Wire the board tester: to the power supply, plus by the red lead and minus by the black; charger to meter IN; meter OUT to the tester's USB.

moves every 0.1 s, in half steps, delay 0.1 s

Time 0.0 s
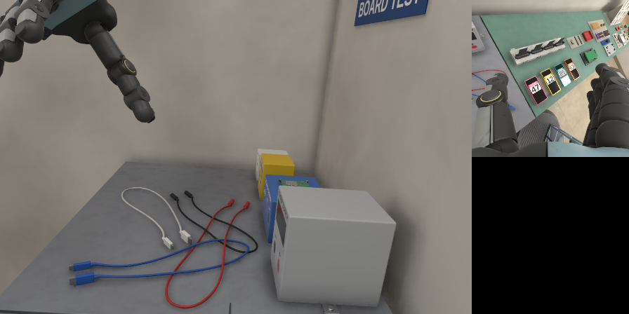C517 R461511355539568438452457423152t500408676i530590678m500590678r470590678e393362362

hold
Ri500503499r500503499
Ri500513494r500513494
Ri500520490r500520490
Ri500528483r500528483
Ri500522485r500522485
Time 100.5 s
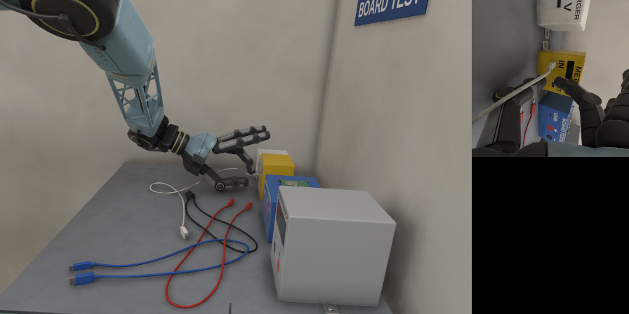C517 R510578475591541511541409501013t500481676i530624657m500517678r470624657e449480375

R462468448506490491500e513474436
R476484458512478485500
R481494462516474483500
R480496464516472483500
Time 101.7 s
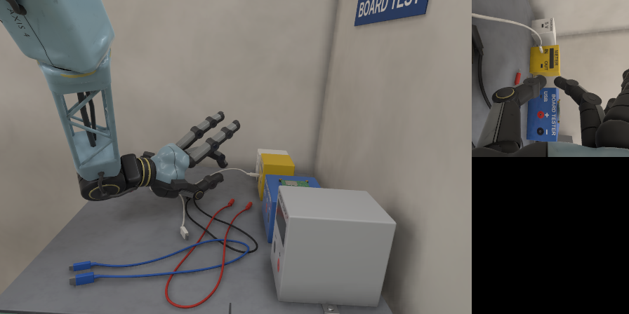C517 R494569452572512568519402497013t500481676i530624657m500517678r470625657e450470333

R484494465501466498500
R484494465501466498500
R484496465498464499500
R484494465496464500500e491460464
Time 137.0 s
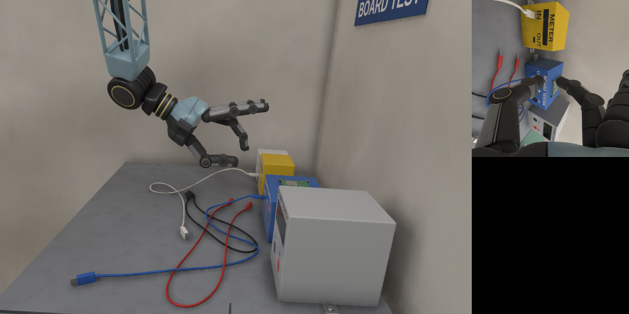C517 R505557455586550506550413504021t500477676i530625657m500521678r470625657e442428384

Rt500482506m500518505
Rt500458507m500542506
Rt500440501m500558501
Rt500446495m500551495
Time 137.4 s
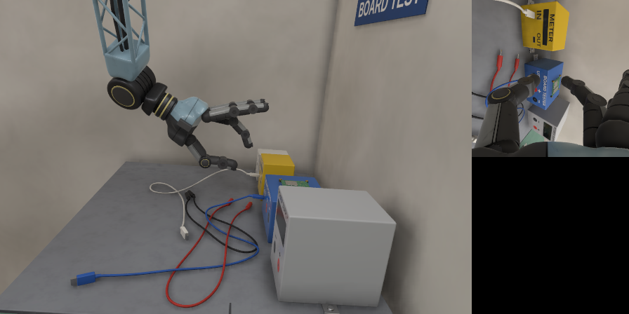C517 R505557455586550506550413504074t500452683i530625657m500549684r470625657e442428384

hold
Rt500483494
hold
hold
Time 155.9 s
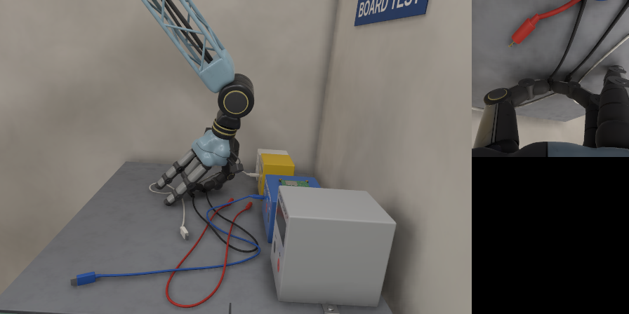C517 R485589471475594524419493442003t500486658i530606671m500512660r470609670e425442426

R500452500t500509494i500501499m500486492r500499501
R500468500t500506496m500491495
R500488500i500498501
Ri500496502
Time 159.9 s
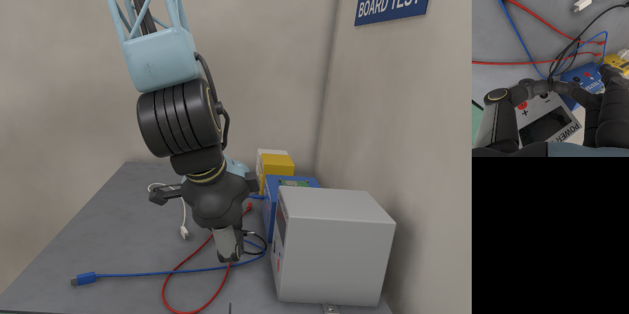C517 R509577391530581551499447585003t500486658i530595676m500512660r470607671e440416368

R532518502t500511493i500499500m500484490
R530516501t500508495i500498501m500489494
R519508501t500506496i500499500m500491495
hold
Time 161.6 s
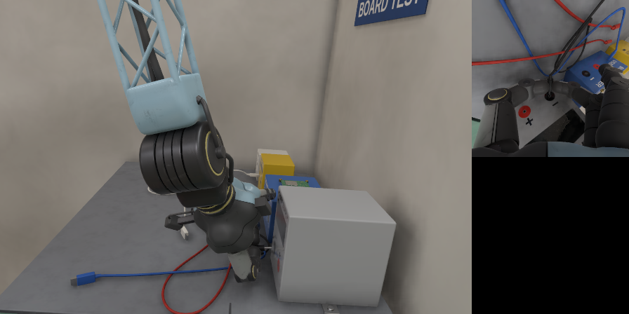C517 R517584392539574554498442581003t500486659i530595676m500512660r470607671e444426362

R503498499
R506496500
R506496500
R504498500
R503498499
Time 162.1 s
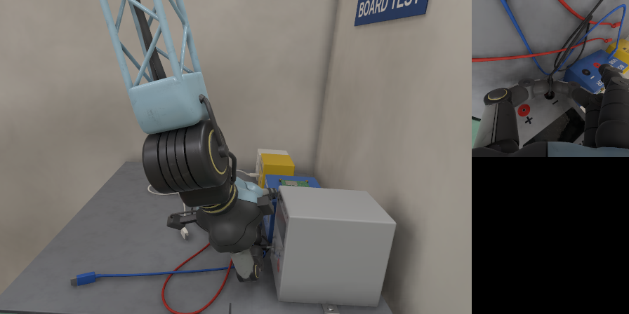C517 R518583392539574554498442581003t500486658i530595676m500512660r470607671e444426362

R503500499
R503500499
hold
Rt500507496
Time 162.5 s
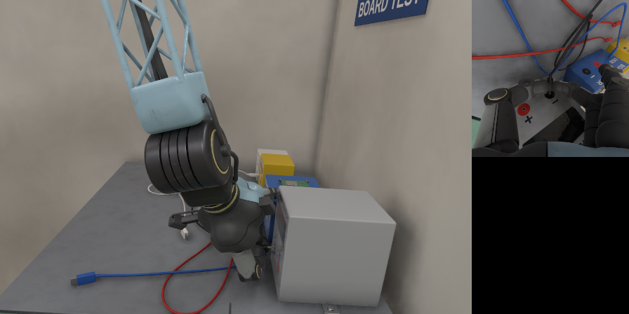C517 R518583392539574554498442581003t500486658i530595676m500512660r470607671e444426362

Rt500508495m500489494
Rt500509494m500487492
Rt500510493m500485491
Rt500511493m500483490
Rt500512492m500481489
hold
R503498499
R503496499
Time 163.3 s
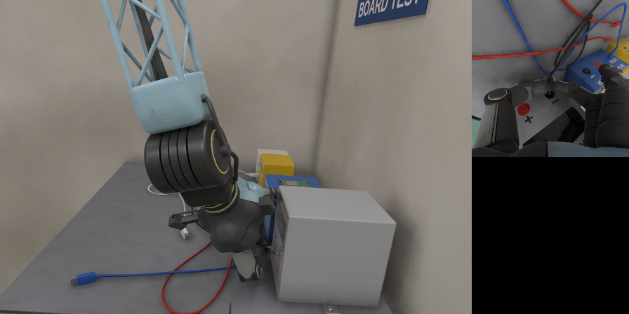C517 R518583392539574554498442581003t500486658i530595676m500512661r470607671e444426362

R503494497
R503494497
R504494495
hold
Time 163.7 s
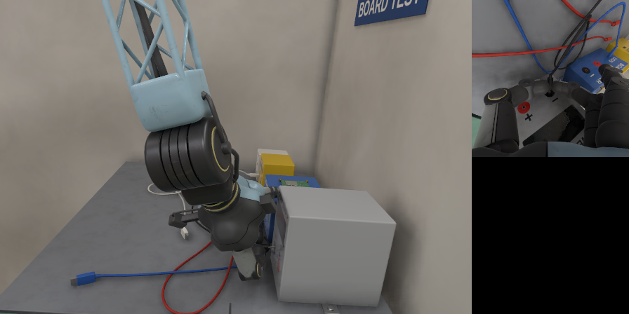C517 R518582392539574554498442581003t500486658i530595676m500512661r470607671e444425362

R505496498t500513492m500481488
hold
hold
hold
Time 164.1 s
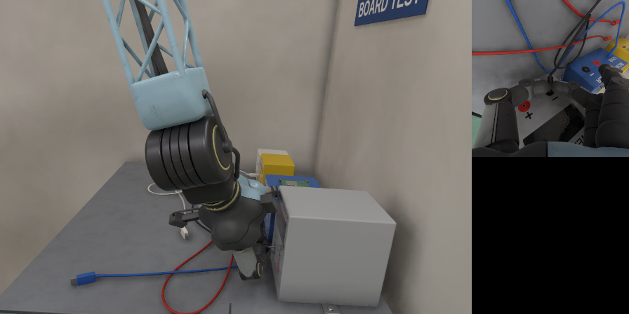C517 R518582392539574554498442581003t500486658i530595676m500512661r470607671e444425362

hold
R503498499
R503496497
hold
R503496497
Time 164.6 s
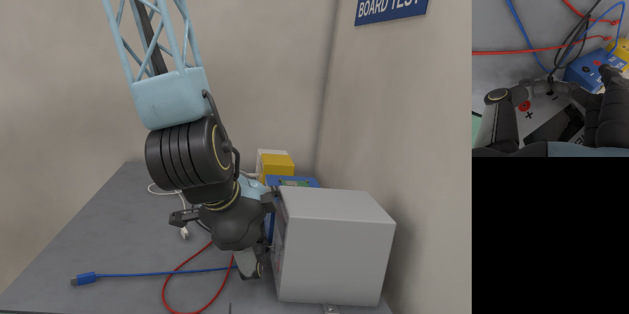C517 R518582391539574554498442581000t500489657i530595676m500507658r470607671e444425362

Rt500510495m500485492
hold
hold
Rt500510494m500484491
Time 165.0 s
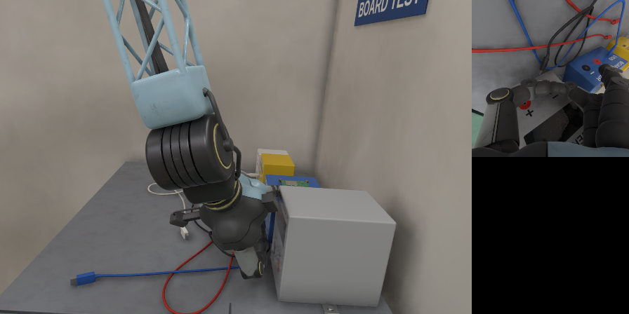C517 R519582391539574554498442581000t500490657i530595676m500507658r470607671e444425362

hold
Rt500509494i500498501m500486491r500499500
Rt500505497i500493503m500492495r500495503
Rt500501499i500491504m500498499r500492505
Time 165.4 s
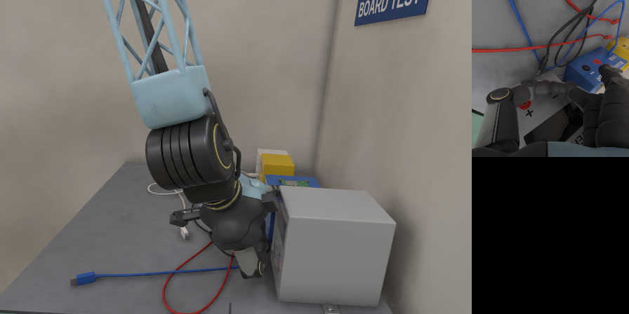C517 R519582391539574554498442581000t500490657i530594677m500507658r470606671e444424362

Rt500499500i500497501m500502500r500494503
Rt500499500i500508496r500503498
R491500501t500498500i500513494m500502500r500506496
R476500501t500494500i500520489m500506501r500513491
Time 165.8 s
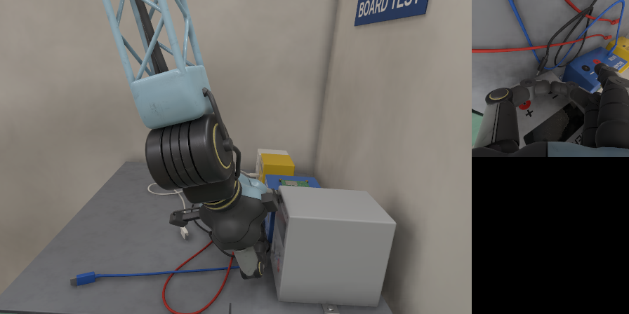C517 R518582391539574554498442581000t500488657i530593677m500510659r470600675e444424362

R474502507491500501500t500490500i500522487m500510501r500517488
R484504509476498501500i500520487m500509501r500522483
R493506512464498503500i500514490r500519485
R493508512462500504500i500510492m500502500
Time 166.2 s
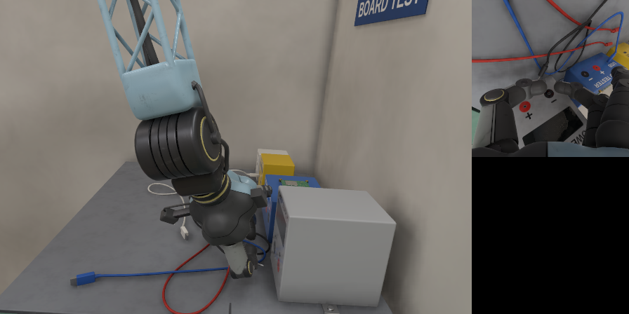C517 R514582392538580546498451587016t500480657i530617663m500519660r470615665e441420371

R494506509462500502500t500499501r500508493
R494506509462498502500t500500501m500499500
R496508509464498503500r500502498
R496506509469500503500t500501500
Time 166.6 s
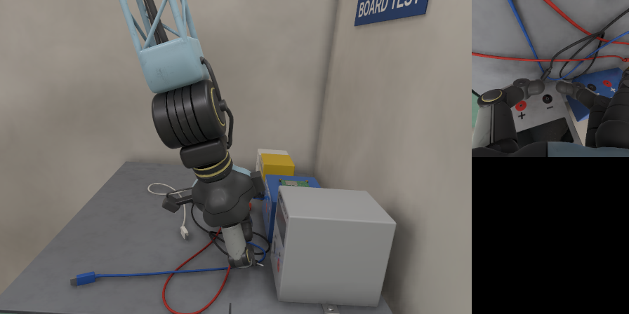C517 R513584393536591523498476597018t500478658i530625657m500519660r470625657e437417384

R495504507473500502500t500501500m500499500e484500545
R499502504480500501500t500501500e487504544
hold
hold
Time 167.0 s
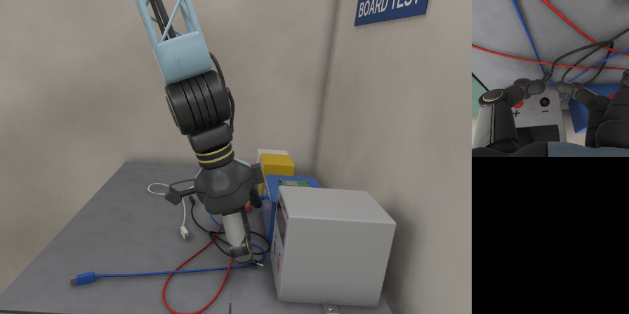C517 R513585394534594509497492600016t500479658i530625657m500518660r470625657e435417390

hold
hold
hold
hold
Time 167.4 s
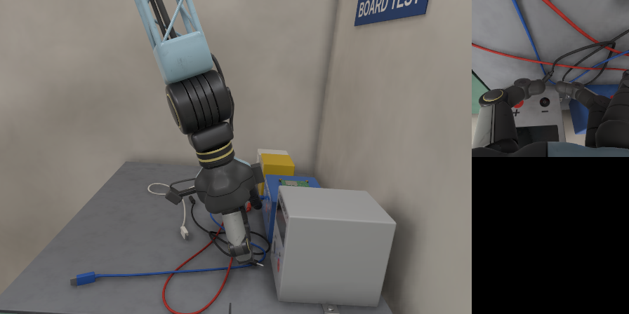C517 R513585394534594508498493600016t500479658i530625657m500518660r470625657e435418391

R502514501
R502526501e508524507
R503526499e504526517
R504516501e501520520
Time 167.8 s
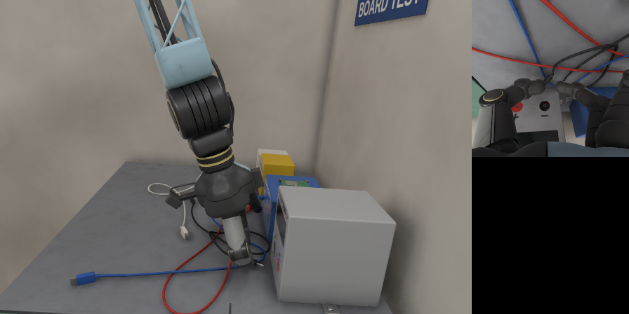C517 R513589394534594508498493600016t500479658i530625657m500518660r470625657e436421393

R503508499
R502506501
hold
hold
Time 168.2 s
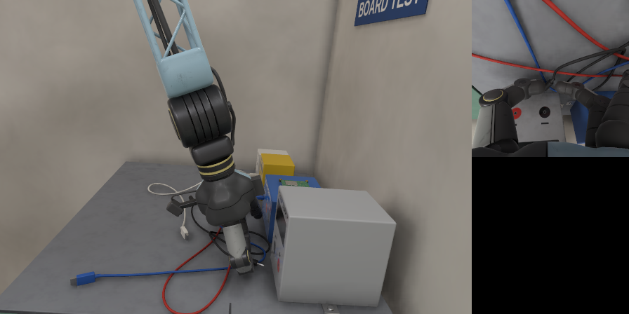C517 R513591394534594508498493600016t500479658i530625657m500518660r470625657e436423394

hold
hold
Rt500503500m500497500
Rt500505500m500495500
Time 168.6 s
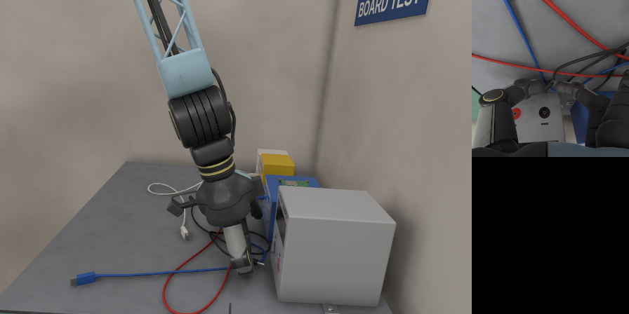C517 R514591394534594508498493600016t500479658i530625657m500518660r470625657e436423394

Rm500495500
Rt500504500m500495500
Rt500504500m500495500
Rt500499499i500499500m500499499
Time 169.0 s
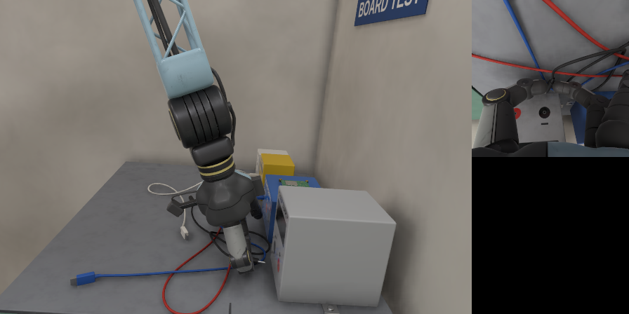C517 R514591394534594508498493600007t500484658i530625657m500514660r470625657e436423394

Rt500500499i500496504m500497498r500495505
Ri500493506r500493506
Rt500503499i500492506m500496498r500493506
Ri500492506r500493506
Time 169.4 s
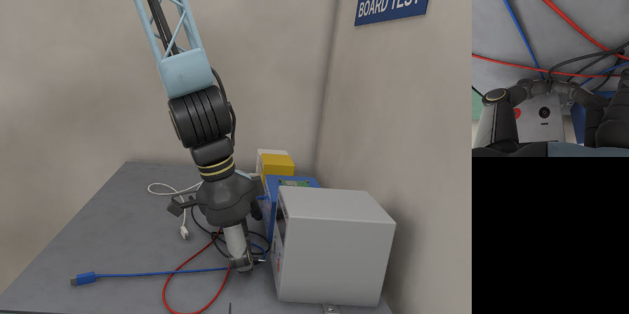C517 R514591394534594508498493600004t500484658i530620661m500511660r470620661e436423394

Ri500492506m500497499r500493505
Ri500492505r500495503
Ri500493505m500496498
Ri500494504r500496503
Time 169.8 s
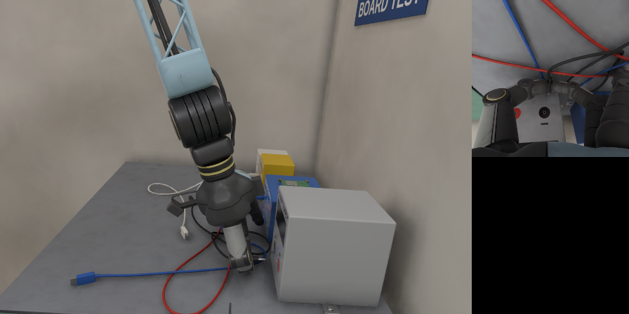C517 R514591394534594508498492600004t500485658i530611667m500512660r470612667e436423394

Ri500495503r500494504
R498498499498500499500t500505498i500497502m500492496r500495503
R496492499t500509495i500496502m500486492r500498501
R492488499t500512493i500493504m500481488r500496502
